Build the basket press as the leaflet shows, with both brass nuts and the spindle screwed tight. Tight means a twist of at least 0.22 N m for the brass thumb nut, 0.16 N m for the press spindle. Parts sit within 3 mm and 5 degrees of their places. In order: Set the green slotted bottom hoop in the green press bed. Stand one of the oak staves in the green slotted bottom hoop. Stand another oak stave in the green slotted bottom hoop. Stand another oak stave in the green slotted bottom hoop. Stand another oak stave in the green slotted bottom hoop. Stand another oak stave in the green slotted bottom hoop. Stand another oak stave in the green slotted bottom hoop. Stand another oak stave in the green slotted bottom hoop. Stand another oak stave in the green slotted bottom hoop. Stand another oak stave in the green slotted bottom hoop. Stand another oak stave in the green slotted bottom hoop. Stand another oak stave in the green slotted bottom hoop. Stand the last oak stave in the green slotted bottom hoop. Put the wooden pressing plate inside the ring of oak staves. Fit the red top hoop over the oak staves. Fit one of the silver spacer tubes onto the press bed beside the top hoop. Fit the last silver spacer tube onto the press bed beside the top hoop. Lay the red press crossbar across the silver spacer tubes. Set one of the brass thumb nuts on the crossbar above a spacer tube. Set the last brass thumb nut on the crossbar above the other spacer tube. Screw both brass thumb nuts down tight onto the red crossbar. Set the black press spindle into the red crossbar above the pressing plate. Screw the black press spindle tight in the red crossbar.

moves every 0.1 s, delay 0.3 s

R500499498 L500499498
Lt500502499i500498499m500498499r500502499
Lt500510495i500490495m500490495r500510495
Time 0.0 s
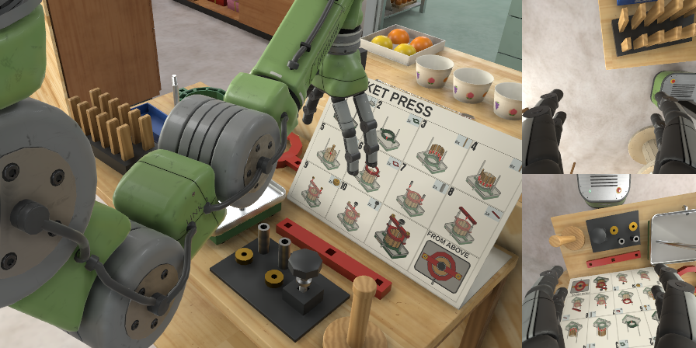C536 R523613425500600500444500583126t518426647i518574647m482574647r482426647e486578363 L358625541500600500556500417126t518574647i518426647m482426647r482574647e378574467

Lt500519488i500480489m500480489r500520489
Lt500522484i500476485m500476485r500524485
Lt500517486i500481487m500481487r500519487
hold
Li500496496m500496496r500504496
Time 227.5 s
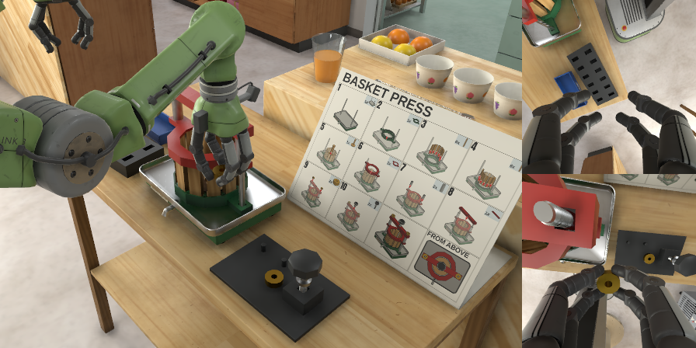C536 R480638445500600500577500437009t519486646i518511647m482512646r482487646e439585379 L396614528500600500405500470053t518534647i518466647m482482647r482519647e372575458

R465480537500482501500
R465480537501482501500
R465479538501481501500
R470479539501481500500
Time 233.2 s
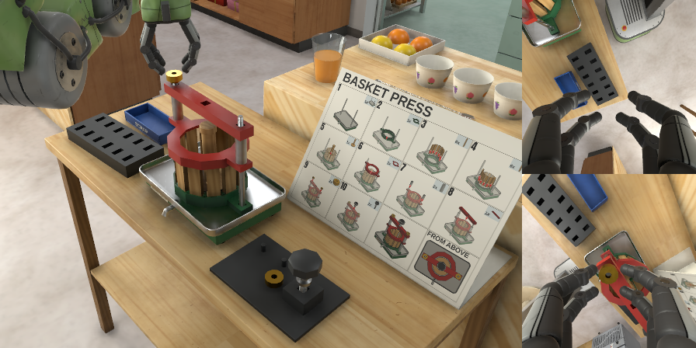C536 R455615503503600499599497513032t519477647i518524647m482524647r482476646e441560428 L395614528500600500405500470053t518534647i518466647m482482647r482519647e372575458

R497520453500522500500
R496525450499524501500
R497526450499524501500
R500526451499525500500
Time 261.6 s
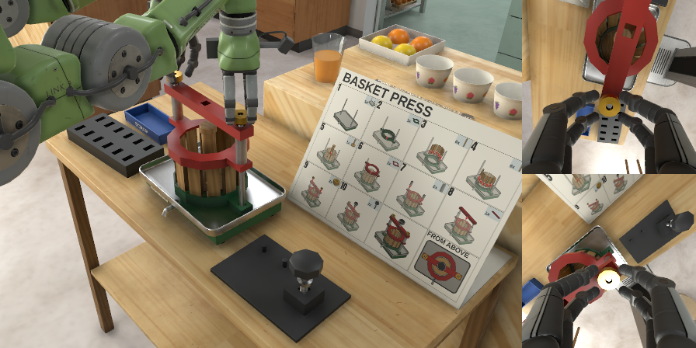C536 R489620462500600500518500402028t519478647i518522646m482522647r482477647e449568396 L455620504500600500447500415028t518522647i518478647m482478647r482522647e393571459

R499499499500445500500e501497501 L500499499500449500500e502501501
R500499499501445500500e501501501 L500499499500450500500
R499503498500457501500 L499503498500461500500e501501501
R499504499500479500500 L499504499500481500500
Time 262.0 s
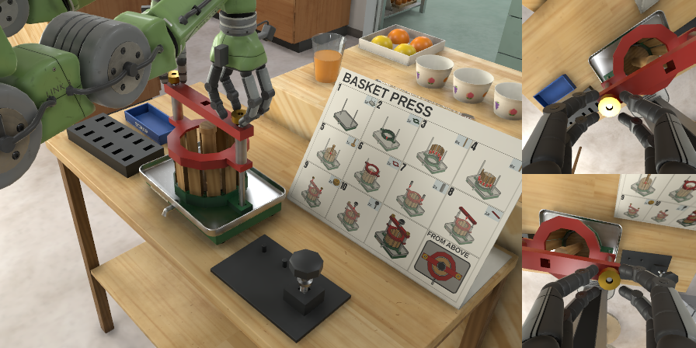C536 R489620462500600500584500446028t519478647i518522646m482522647r482477647e449568396 L455620504500600499520499402028t518522647i518478647m482478647r482522647e393571459

R499505499500495500500 L499505499500495500500
hold
R500500499e501499501 L499500499e502505501
hold
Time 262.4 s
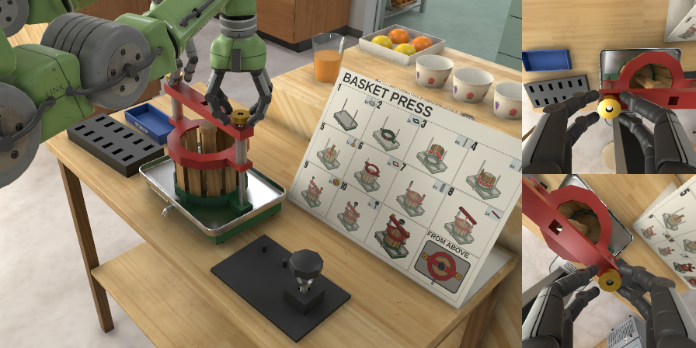C536 R489622462500600500600500492028t519478647i518522646m482522647r482477647e449568396 L455622504500600499561499421028t518522647i518478647m482478647r482522647e393571459

hold
hold
Rt500505500i500495500m500494500r500506500 Lt500495500i500505500m500505500r500495500
Rt500510500i500490500m500490500r500510500 Lt500490500m500510500r500490500
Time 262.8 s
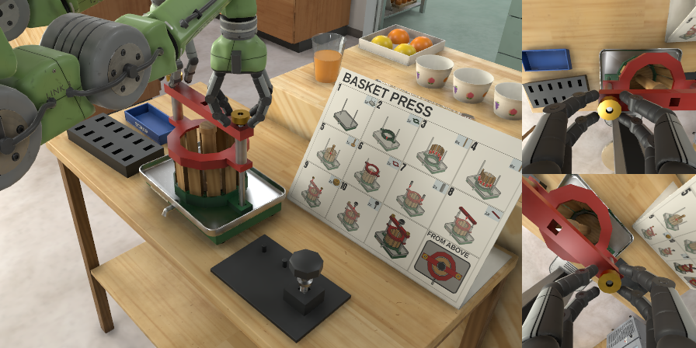C536 R489622462500600500600500492028t519478647i518522646m482522647r482477647e449568396 L455622504500600499561499421028t518522647i518478647m482478647r482522647e393572459

Rt500508497i500488496m500488496r500512496 Lt500495500i500505500m500505500r500495500
Rt500501500i500499500m500498500r500501500 Lt500495500i500505500m500505500r500495500
Rt500501500i500499500m500499500r500501500 Li500505500m500503500r500499500
Rt500512496i500483493m500483493r500517493 Lt500496498i500506497m500507497r500492497
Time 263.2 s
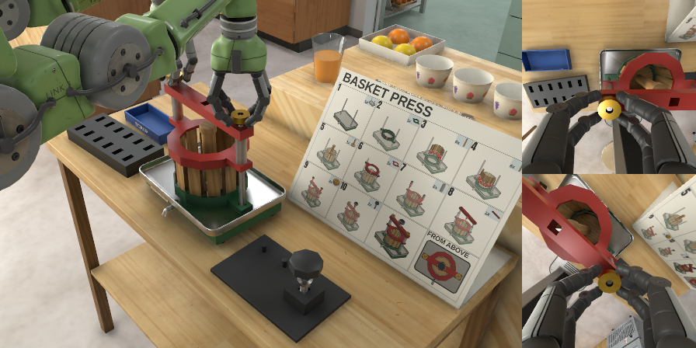C536 R489622462500600500600500492015t519485646i518516647m482516647r482484647e449568396 L455622504500600499561499421017t518515647i518482647m482484647r482517647e393572459

Rt500524488i500466481m500466481r500533481 Lt500490495i500515493m500517492r500482492
Rt500529483i500459472m500460472r500539473 Lt500486493i500520490m500521490r500477489
R499498499500504500500t499523487i500465478m500467478r500533479 L499499499500504500500t500489495i500517492m500517492r500479490
R498498500500511500500t498517491i500470483m500473484r500528484 L499498499500512500500i500513494r500480491
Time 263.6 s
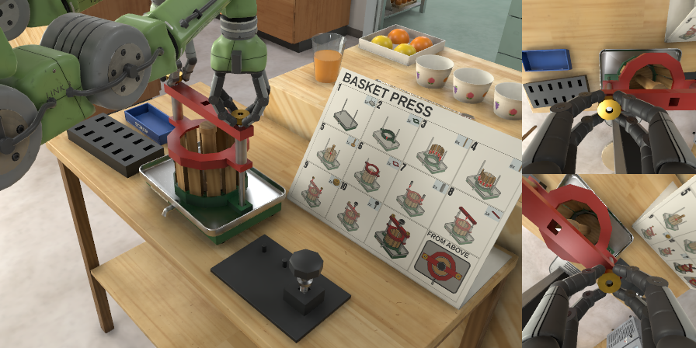C536 R489622462500600500600500492006t519490645i518512645m482510645r482491644e449568396 L455622504500600499561499421010t518512646i518487646m482487646r482515646e393572459

R498497500500525500500t497512494i500475487m500479489r500523488 L499498499500524500500t499491496i500514493m500517492
R498497500500541500500t497509496i500479490m500484492r500519491 L499498499500539499500t499490495i500517492m500518491r500481491
R498498500500552500500t497507497i500483493m500487494r500515494 L499498499500548499500t499492497i500514494m500515493r500484493
R498498500500555499500t497504498i500488495m500492496r500510496 L499498499500551500500m500515493
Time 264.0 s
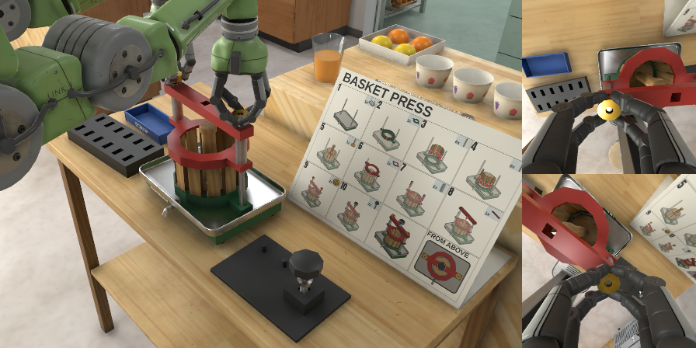C536 R489622462500600499598500480000t521495643i518509644m482505643r482493643e449568396 L455623504500600499550499414002t520508644i518490644m482491645r482511645e393573459

R499499500500555499500t498502500i500491497m500495498r500507498 L499498499500552500500t499491496i500515493m500516492r500483492
R499499500500555500500t498500500i500493498m500497499r500504499 L499498499500552499500i500516493r500482492
R499499500500556500500t498499501i500495499m500499500r500502500 L499498499500552499500t498493497i500514495m500514494r500485494
R499499500500556499500t498498501i500496499m500499500r500501500 L499498499500551500500t498494497i500512495m500512495r500487495
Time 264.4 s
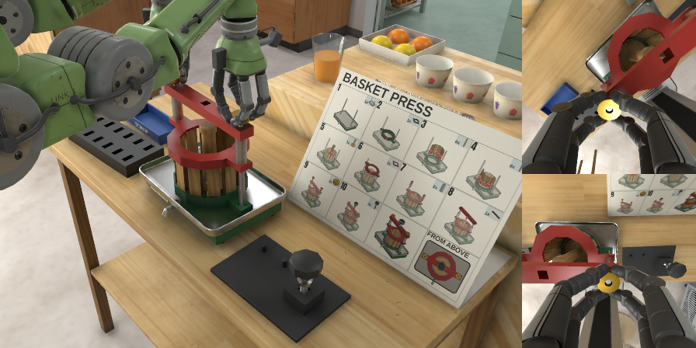C536 R489622462500600499559500419001t521493644i518510645m482507645r482492645e449572397 L455623504499600499483499402002t520508644i518490644m482491645r482510645e393575460

R499500500500555499500i500497499m500501500 L499498499500552500500t498495498i500510496m500510496r500489496
R499500499500555500500t498498500i500498499r500499500 L499499499500552500500t498497499i500508497m500508497r500491497
R500500499500556500500m500502500 L499499499500551500500t499498500i500506498m500507498r500493498
R500500499500555500500t498498501i500499500m500502501e502505503 L499499499500551500500t499499500i500504499m500505499r500495498e502502501
